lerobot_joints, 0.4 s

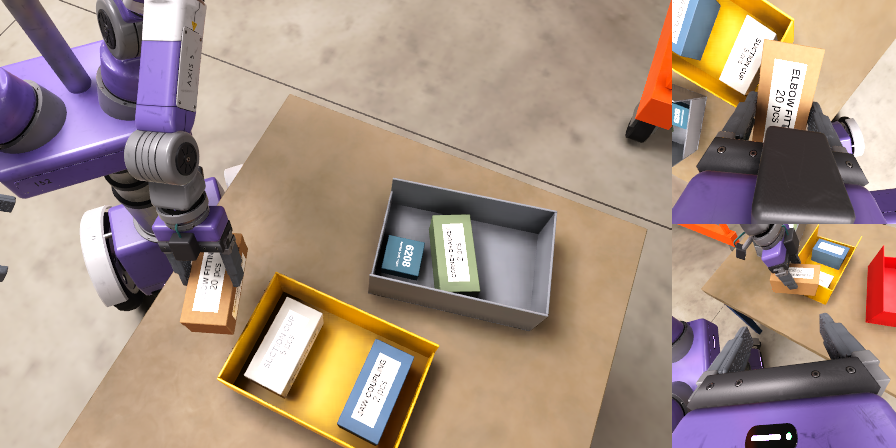R joints -10 11 -5 101 33 61 86, 444 -46 336, 13 75 -65, 99 -13 5, 94. L joints 16 23 25 107 -48 40 11, 522 183 184, 39 -3 -92, -39 -91 -14, 72. Torso joints 203. Camera 856 296 946, -42 12 -90, 32 95 -3
{"right_j1.pos": -10.5, "right_j2.pos": 11.4, "right_j3.pos": -4.9, "right_j4.pos": 100.9, "right_j5.pos": 33.2, "right_j6.pos": 60.5, "right_j7.pos": 85.6, "right_grip.pos": 100, "left_j1.pos": 16.1, "left_j2.pos": 22.8, "left_j3.pos": 25.5, "left_j4.pos": 106.6, "left_j5.pos": -47.9, "left_j6.pos": 39.7, "left_j7.pos": 11.1, "left_grip.pos": 76, "t1.pos": 203.1}

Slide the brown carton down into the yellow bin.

{"right_j1.pos": -10.4, "right_j2.pos": 11.3, "right_j3.pos": -4.9, "right_j4.pos": 100.9, "right_j5.pos": 33.2, "right_j6.pos": 60.6, "right_j7.pos": 85.5, "right_grip.pos": 100, "left_j1.pos": 26.0, "left_j2.pos": 34.7, "left_j3.pos": 32.8, "left_j4.pos": 84.8, "left_j5.pos": -42.7, "left_j6.pos": 47.7, "left_j7.pos": -15.6, "left_grip.pos": 66, "t1.pos": 203.1}
